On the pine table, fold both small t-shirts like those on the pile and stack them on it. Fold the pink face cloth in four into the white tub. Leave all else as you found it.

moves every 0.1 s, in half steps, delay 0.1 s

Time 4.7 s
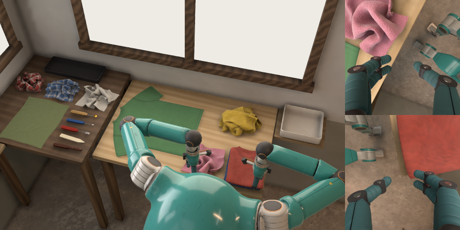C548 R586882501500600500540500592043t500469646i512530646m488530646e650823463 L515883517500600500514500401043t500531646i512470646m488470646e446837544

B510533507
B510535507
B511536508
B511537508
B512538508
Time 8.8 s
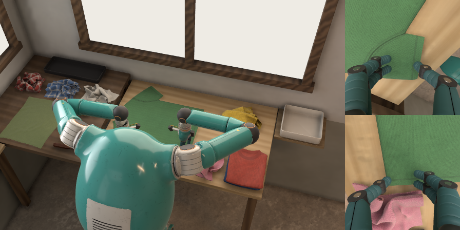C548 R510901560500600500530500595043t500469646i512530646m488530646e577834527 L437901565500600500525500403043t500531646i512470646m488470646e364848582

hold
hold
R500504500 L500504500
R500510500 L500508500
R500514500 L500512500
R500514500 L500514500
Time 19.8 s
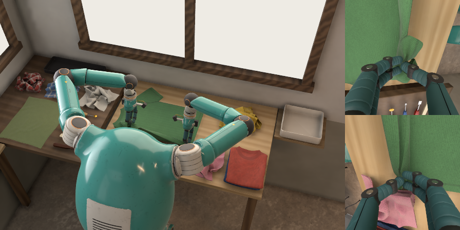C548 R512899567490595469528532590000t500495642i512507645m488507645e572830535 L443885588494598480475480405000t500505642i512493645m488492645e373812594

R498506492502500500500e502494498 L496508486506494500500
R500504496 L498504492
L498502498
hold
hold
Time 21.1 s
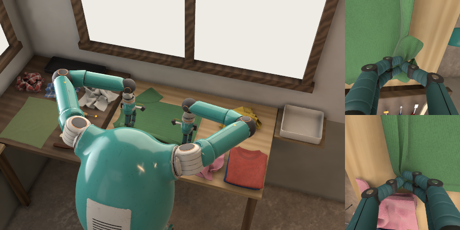C548 R512901565494598480529521593000t500495642i512507645m488507645e574829533 L442886586495598483477482404000t500505642i512493645m488492645e372812593

R496514492528500492500
R498512490524500492500
R498506490516500496500t500510495i500490496m500490496
R498502492t500499500i500499499m500499500
R498502492t500492503i500505501m500505502
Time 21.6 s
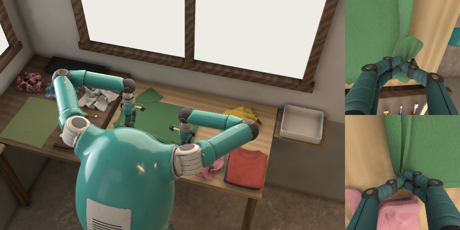C548 R511903563500600501530499595000t500495642i512508645m488507645e576830530 L442886586495598483477482404000t500505642i512493645m488492645e372812593

R498502492t500489503i500508501m500508502
R498502492t500487503i500510502m500510502
R498502492t500490502i500508501m500509501
R498502492t500489501i500510501m500511501
R498504494t500491501i500509501m500511501
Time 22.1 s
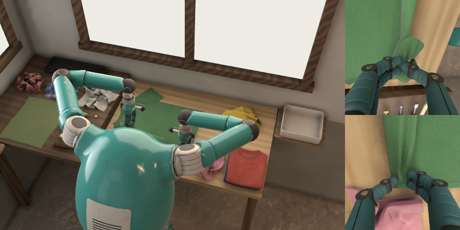C548 R511903561500600501530500595018t500481646i512517646m488516646e577830529 L442886586495598483477482404000t500505642i512493645m488492645e372812593

R500504494t500490500i500510500m500511500
R500504492t500491500i500510500m500511500
R500504492t500492500i500509500m500510500
R498504494t500491500i500509500m500511500
R498504494
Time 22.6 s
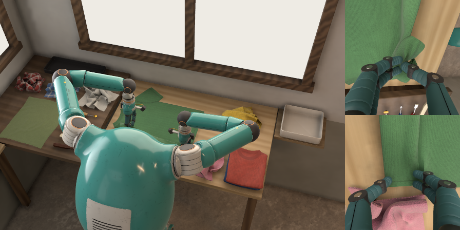C548 R510903559500600501530499596041t500470646i512529646m488529646e577830529 L442886586495598483477482404000t500505642i512493645m488492645e372812593

R500504494t500495499
R500502494t500501500i500499500m500499501
R500502494t500507499i500496500m500496500
R500502496t500514498i500490499m500490499
R500500496t500501500i500499500m500499500
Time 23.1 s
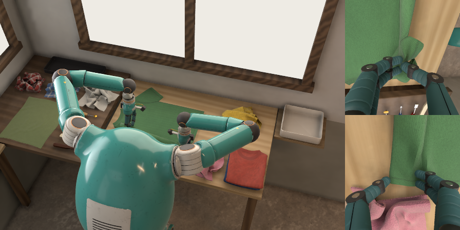C548 R510903558500600501530499596045t500469645i512531646m488532646e577831528 L442886586495598483477482404000t500505642i512493645m488492645e372812593

R498496496t500507499i500494499m500494499
R498494498498498500500t500508499i500493499m500493499
R500492498500486500500t500506499i500494499m500494499
R500490496500474500500t500498501i500501501m500501501
R502490494500468500500t500500501i500499501m500500501
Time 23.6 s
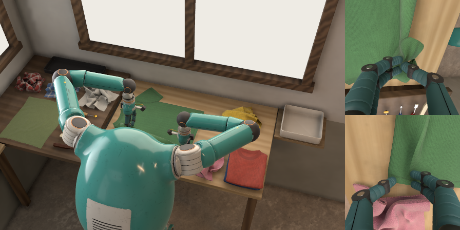C548 R510902557500600500523500597026t500479644i512522645m488523645e577830528 L442886586495598483477482404000t500505642i512493645m488492645e372812593

R502490494500468500500
R502490492500468500500t500497501i500501501m500499501
R502490492500468498500t500498501i500500501m500498501
R502490492500468498500e502482502
R502490492500468500500t500502500i500497500m500497500
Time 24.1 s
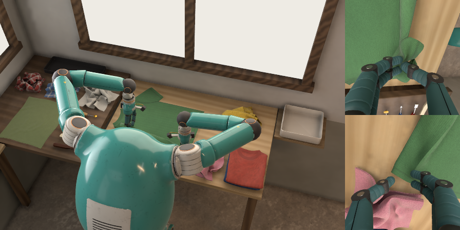C548 R510899555500600500490500600030t500476645i512523647m488523647e578826528 L442886586495598483477482404000t500505642i512493645m488492645e372812593

R502490492500466500500t500503499i500497499
R502492492500466500500t500503500i500496500m500496500
R502494496500468500500t500503499i500497499m500497499
R502496496500470500500t500507498i500494498m500494498
R500498498500482500500t500501500i500498500m500498500
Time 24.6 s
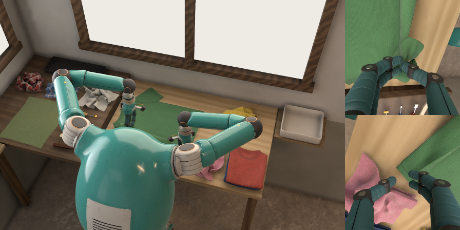C548 R511897553500600500463500593022t500480645i512519646m488519646e579824528 L442886586495598483477482404000t500505642i512493645m488492645e372812593

Rt500504499i500496499m500496499
R500500500t500497502i500502501m500502501
hold
R498500500i500503501
R492506504498508500500
R488514508498516500500
R484520508500522500500
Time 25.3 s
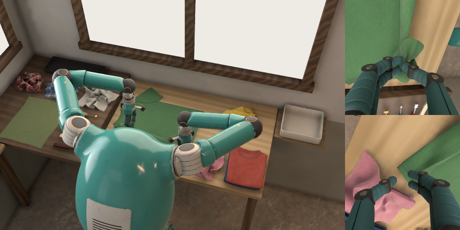C548 R510897554500600500460500592021t500480646i512519646m488519646e579824528 L442886586495598483477482404000t500505642i512493645m488492645e372812593

R484522508500520500500
R490518506500512500500
R496514502500506500500
R498512500
R500510500502502500500
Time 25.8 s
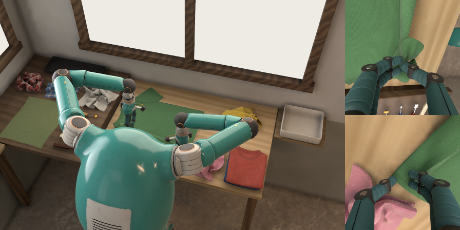C548 R507902555500600500473500596022t500480646i512519647m488519646e576828531 L442886586495598483477482404000t500505642i512493645m488492645e372812593

R500508500
R500506500
hold
R500506500
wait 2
R500506502t500502499i500499500m500499500
R498506504t500508498i500495499m500495499
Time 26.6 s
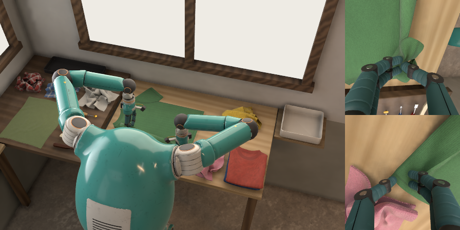C548 R507903555500600500474500597021t500480646i512518646m488519646e576829531 L442886586495598483477482404000t500505642i512493645m488492645e372812593

R498506506t500515494i500489496m500489496
Rt500521491i500484494m500484494
R500504504t500518492i500485495m500485495
R500502504
R500500504t500512494i500489496m500489496
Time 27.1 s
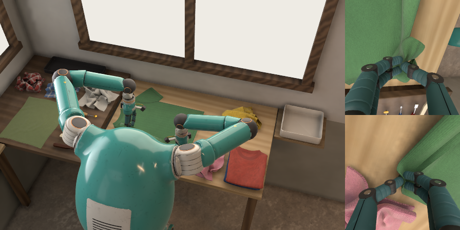C548 R506904556500600500474500597000t500493641i512509644m488509643e575830531 L442886586495598483477482404000t500505642i512493645m488492645e372812593

R500500504t500514494i500489496m500489496
R500502506t500514493i500488495
Rm500489495
Rt500515492i500488495m500488495
hold
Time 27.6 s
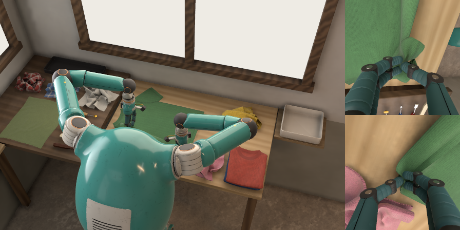C548 R506904557500600500474500597000t500493642i512508644m488508644e575830532 L442886586495598483477482404000t500505642i512493645m488492645e372812593

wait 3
R502494502496508500500
R504486504492514502500 L500498500
R506480504490516502500 L500496500
R508476504490514502500 L500496500
R508474504490514502500e506478500 L500496500
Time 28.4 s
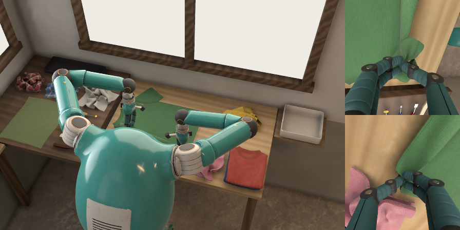C548 R507901558499600495484505599000t500493642i512508644m488508644e575829532 L442885586495598483477482404000t500505642i512493645m488492645e372812593

R508476506490516502500i500488495m500488495
R510478510488520502500 L502496504498502500500
R512480516484524500500t500515492 L502496506494504500500
R514480520484526500500i500488495 L504496508490506500500
R512482522484526500500 L504498510490506502500
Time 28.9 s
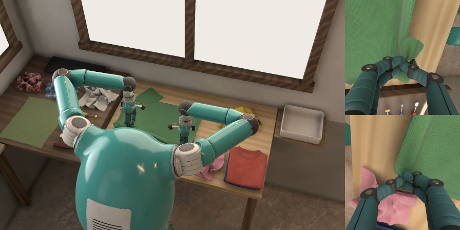C548 R510894560496599484502516599000t500494642i512507644m488507644e576824532 L442884587494598480475479405000t500505642i512493645m488492645e372812593

R514486524484526500500m500488495 L504498510490506502500
R514490524484526500500i500487494 L504498512490508502500
R512496524484524502500t500515492 L506502518488512504500
R510502524484522502500 L508506524488518506500
R512506524486522504500t500516492 L510510530488520506500
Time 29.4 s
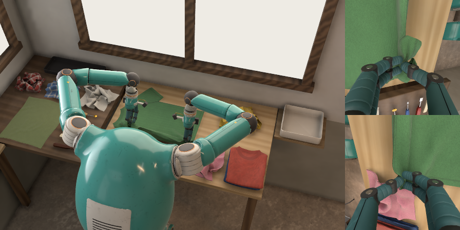C548 R513892566490595471524531592000t500494642i512507644m488507645e574824534 L443884590489595471468469410000t500505642i512493645m488492645e376813595

R512506524486524504500 L512510534486522506500
R512506524486524504500m500487494 L514512534486522506500
R510508524486522504500i500486494 L514514534488520508500
R510508522486522504500t500516491 L512514532488520508500
R510508520486522504500 L510516528488520506500
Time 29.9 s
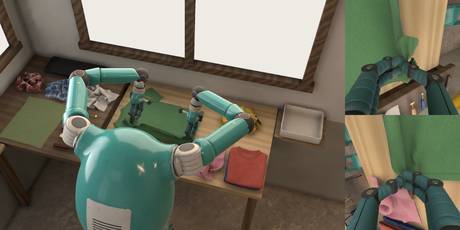C548 R516893573479590462541544580000t500494643i512507645m488507645e572826536 L446888599477590463454456423000t500505642i512492645m488492645e389818597

R508510516488520506500m500486494 L510520524490518506500
R506516514492518506500 L508524520492516506500
R506518512492518506500 L508528518492514508500
R506518512492518508500 L506530518492514508500
R506520512492518508500 L508530518494514506500
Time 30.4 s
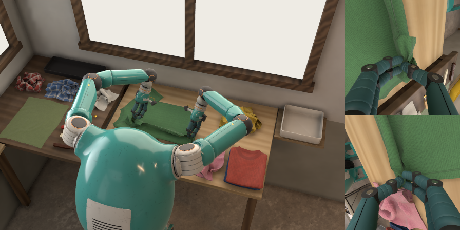C548 R518897577465584458553555565000t500494643i512507645m488507645e570831536 L449894605464584458446445437000t500505642i512492645m488492645e405824597

R506518510492518506500 L506528516494514506500
R504514508494516506500 L506526512494514508500
R504512506494516506500 L504520510494514506500
R502508504496510504500 L504510506496510504500
Re500496502
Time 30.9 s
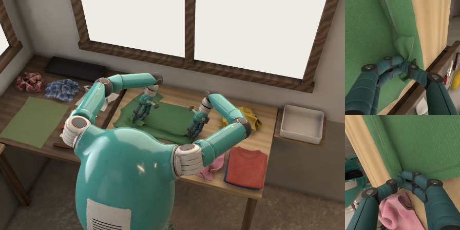C548 R519901579455579459558561554000t500494643i512507645m488507645e570835536 L450900608455579458442439446000t500505642i512492644m488492645e415829595

L500500500
R500500500
hold
Lt500487493i500511495m500511495
R500500500502500498500t500512495i500490496m500490496 L500500500502500496500t500491496i500508497m500508497
R500498500504500494500t500501500i500499500m500499500 L500498500504500494500t500493497i500507497m500507497e484486506
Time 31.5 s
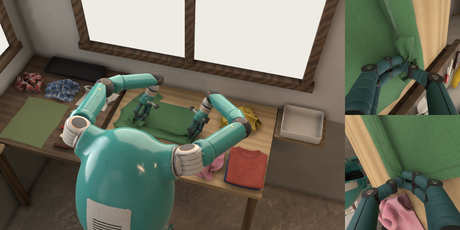C548 R518901579455579459558561554000t500494643i512507645m488507645e570834536 L450900608454579459442439447000t500505642i512492645m488492645e416829595

R502498500506500492500t500493502i500505501m500505501 L500498502506500494500t500496499i500504499m500504499
R502498500506500494500t500490502i500507501m500507501 L502498502506500492500t500505501i500497500m500497500
R502498502506500494500t500489502i500508501m500508501 L502500502506498492500t500510503i500493502m500493502
R500498502506500492500i500505501 L502500502506500494500t500510503
R502498502506500492500i500504500m500504500 L502500504506500494500t500511502i500492501m500492501
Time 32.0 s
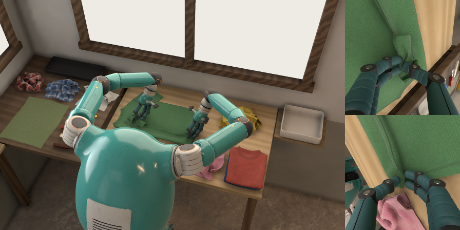C548 R519900579459583463561555557010t500486645i512513646m488513646e571833535 L450900609460584463439445443002t500509644i512490645m488490646e411826596

R502498502506500492500 L504498504508500492500t500506500
R502498504510500490500 L506500508510500490500t500503500
R504500508512500488500m500501500 L510500512512500486500t500501500
R506500510514500486500 L514502516514500484500
R506502510514500484500 L514502518514500486500
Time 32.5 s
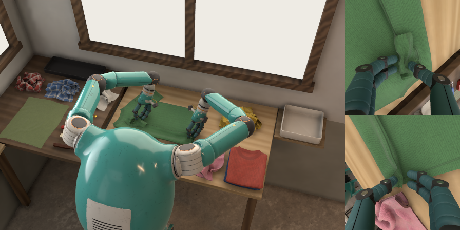C548 R520900581467589470566545561018t500482646i512517646m488517646e573830534 L452900611467590470434456439020t500519645i512482646m488482647e407825597

R506502512514500484500 L516502520514500486500
R506502512514500486500t500499500i500501500m500501500 L518502522514500484500t500501500i500499500m500499500
R506502514514500486500 L518502524514500484500
R506502514514500484500 L518502524514500486500
R506500514514500484500 L516502524514500486500
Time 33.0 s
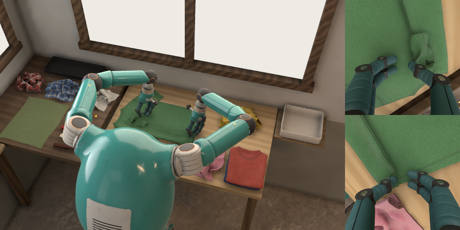C548 R522901584480596482571527565019t500481646i512518646m488518647e573827534 L457901617481596482429474435021t500520645i512481646m488481647e402823598

R506500512514500486500 L516502522512500484500
R506498512512500488500 L516500522512500486500
R506496514510500490500 L516498524510500490500
R506496514508500490500 L516496524508500490500
R506494514508502490500e496486508 L516496524508500490500e500492500
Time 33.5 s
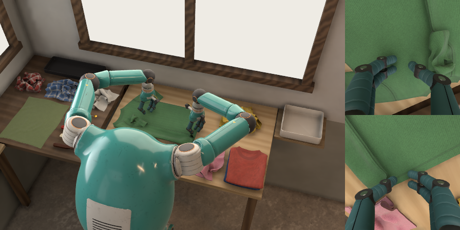C548 R524901588493600493573510568020t500481646i512518647m488518647e573825535 L461901623492599493427490433022t500520645i512481646m488481647e400823598

R504492516508500492500 L514496524510500492500
R506490516508500492500 L512494522508500492500
R506484520 L506486520504500494500
R506472526502500498500 L502472522
R506462532 L500460522
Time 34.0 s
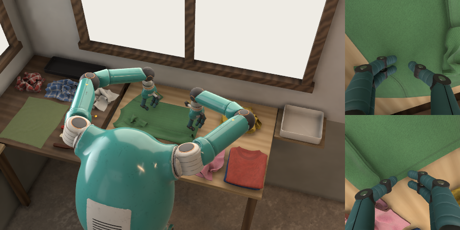C548 R525898593500600500574500568020t500481646i512518647m488518647e572822537 L465899629500600499426499432022t500520645i512481646m488481647e399822598

R506456534 L500456520
R506454532 L498452520
R504456530 L498454518
R504462528 L496460516
R504472522 L498468512
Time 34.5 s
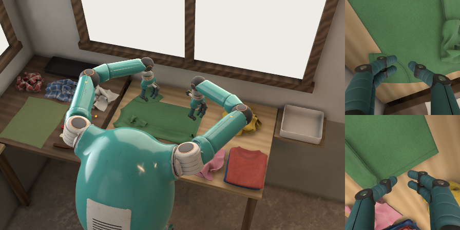C548 R527887601500600500574500568020t500481646i512518647m488518647e569817540 L465887635500600500426500432022t500520645i512481646m488481647e400817598

R502484510 L498482506
hold
R500500500
hold
L500500498500502500500
L494504492500514500500
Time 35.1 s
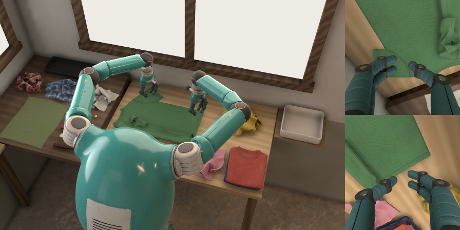C548 R528883604500600500574500568020t500481646i512518647m488518647e568816542 L464883637500600500426500432022t500520645i512481646m488481647e400815598

L486506482500526500500t500501500i500499500m500499500
L480508474500530500500e466494498
L476508468500532500500
L472508464500532500500
L468512460500532500500t500501500i500499500m500499500
